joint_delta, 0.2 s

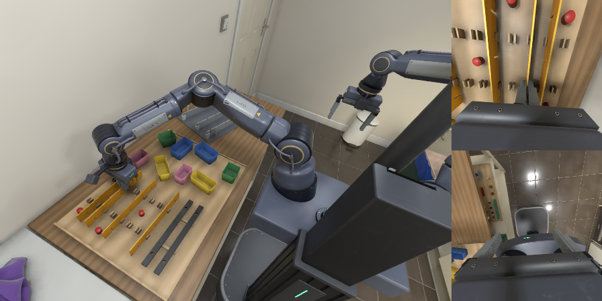R joints -43 25 12 100 -17 73 62, 304 52 284, 0 0 -100, 0 -100 0, 110. L joints 94 57 -63 65 67 74 26, -228 668 43, 0 0 -100, 2 100 0, 2. Torso joints 574. Base. Camera -503 248 695, 68 21 -70, 43 -89 15

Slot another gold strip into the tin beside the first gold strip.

R500500500501500500500500 L498474490501482520504498 B500500500
